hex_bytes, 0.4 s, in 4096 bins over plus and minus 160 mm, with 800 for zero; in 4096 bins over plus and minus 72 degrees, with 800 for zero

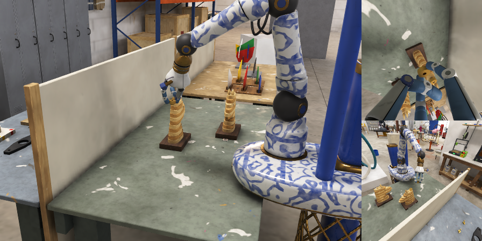R -20 386 1258, -18 91 38, -38 -42 82, 31, tips 0 28 102, 18 9 151, -21 7 153. Base. Camera 627, 1 35 94, 100 -3 0

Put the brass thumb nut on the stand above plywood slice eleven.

485B3A7EA8037DE857E2F800800800800800800800800800800800800
